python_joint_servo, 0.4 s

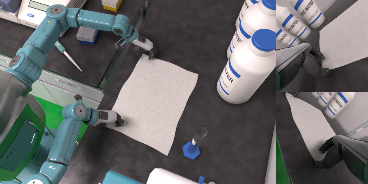R joints 100 -20 -94 82 -132 78 -101, 444 232 15, 1 1 -100, 88 48 1, 40, tips 15 18 124, 21 73 125, 4 73 125. L joints -46 74 61 96 77 -52 9, 453 614 15, 1 0 -100, -97 -26 -1, 35, tips 15 -20 124, 21 -70 125, 4 -70 125. Torso joints 158. Camera 730 -61 1037, -20 41 -89, 92 38 -4
right.servo_j([1.746, -0.351, -1.640, 1.429, -2.305, 1.356, -1.768])
right.gripper.move(0.040)
right.move_thumb(0.015, 0.018, 0.124)
right.move_index(0.021, 0.073, 0.125)
right.move_middle(0.004, 0.073, 0.125)
left.servo_j([-0.794, 1.297, 1.064, 1.678, 1.342, -0.909, 0.161])
left.gripper.move(0.035)
left.move_thumb(0.015, -0.020, 0.124)
left.move_index(0.021, -0.070, 0.125)
left.move_middle(0.004, -0.070, 0.125)
torso.move(0.158)

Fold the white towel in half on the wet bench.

right.servo_j([1.742, -0.353, -1.649, 1.425, -2.314, 1.352, -1.765])
right.gripper.move(0.019)
right.move_thumb(0.015, 0.023, 0.124)
right.move_index(0.021, 0.066, 0.125)
right.move_middle(0.004, 0.065, 0.125)
left.servo_j([-0.797, 1.298, 1.052, 1.676, 1.339, -0.893, 0.163])
left.gripper.move(0.014)
left.move_thumb(0.015, -0.026, 0.125)
left.move_index(0.021, -0.064, 0.125)
left.move_middle(0.004, -0.062, 0.125)
